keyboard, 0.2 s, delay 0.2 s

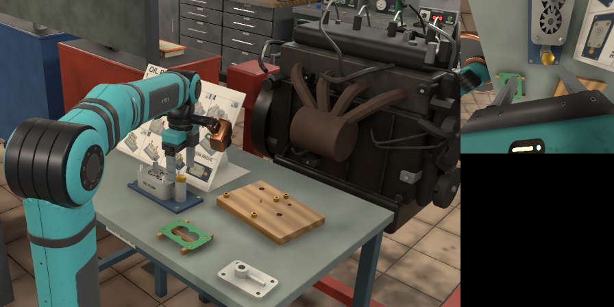R -105 623 1227, 0 100 0, 44 0 90, 83. Camera 1583, 2 42 91, 100 -4 0

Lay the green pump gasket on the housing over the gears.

> d3 f6 s19 q22 z9
